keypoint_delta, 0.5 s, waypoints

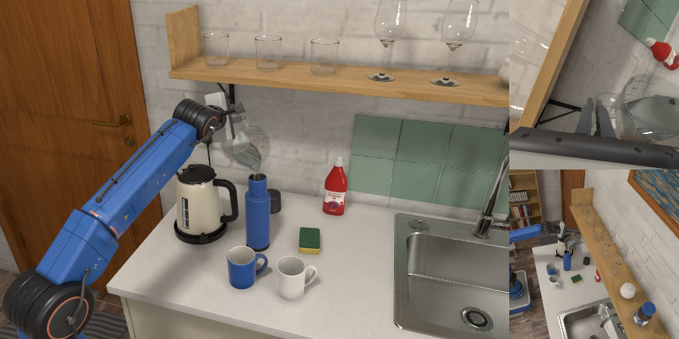R -45 451 1121, 37 30 88, 16 91 -38, 10. Camera 1751, -1 50 87, 100 1 0

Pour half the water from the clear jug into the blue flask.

R502498494501502498498485507
